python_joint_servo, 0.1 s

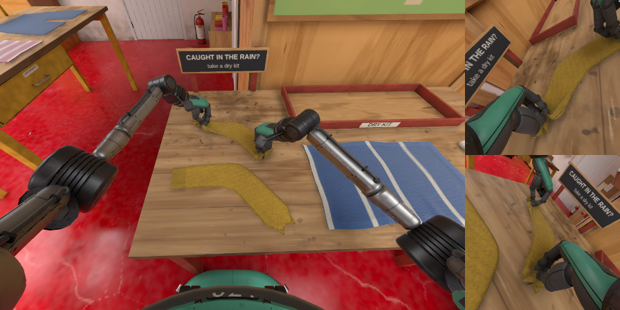R joints 35 32 -39 102 34 -67 14, 529 -102 836, 1 0 -100, 89 46 1, 0, tips 14 40 123, 23 50 125, 6 52 124, -10 43 56, -22 42 51. L joints 60 14 -35 47 57 -62 -38, 668 119 836, 0 0 -100, -67 74 0, 0, tips 14 -48 120, 24 -55 125, 3 -52 122, -10 -43 56, -22 -42 51. Torso joints 269. Base. Head 0 46. Camera 122 0 1316, 62 0 -78, 0 -100 0
right.servo_j([0.604, 0.562, -0.685, 1.783, 0.602, -1.167, 0.244])
right.gripper.move(0.000)
right.move_thumb(0.014, 0.040, 0.123)
right.move_index(0.023, 0.050, 0.125)
right.move_middle(0.006, 0.052, 0.124)
right.move_ring(-0.010, 0.043, 0.056)
right.move_little(-0.022, 0.042, 0.051)
left.servo_j([1.049, 0.237, -0.617, 0.824, 0.999, -1.085, -0.661])
left.gripper.move(0.000)
left.move_thumb(0.014, -0.048, 0.120)
left.move_index(0.024, -0.055, 0.125)
left.move_middle(0.003, -0.052, 0.122)
left.move_ring(-0.010, -0.043, 0.056)
left.move_little(-0.022, -0.042, 0.051)
torso.move(0.269)
base.move(0.000, 0.000, 0.000)
head.move(0.001, 0.800)

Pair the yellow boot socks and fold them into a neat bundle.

right.servo_j([0.610, 0.596, -0.657, 1.889, 0.627, -1.253, 0.278])
right.move_thumb(0.020, 0.078, 0.102)
right.move_index(0.018, 0.031, 0.115)
right.move_middle(0.004, 0.034, 0.113)
right.move_little(-0.022, 0.042, 0.052)
left.servo_j([0.999, 0.313, -0.613, 1.053, 0.977, -1.175, -0.535])
left.move_thumb(0.020, -0.077, 0.102)
left.move_index(0.020, -0.036, 0.115)
left.move_middle(0.005, -0.039, 0.115)
left.move_little(-0.022, -0.042, 0.052)
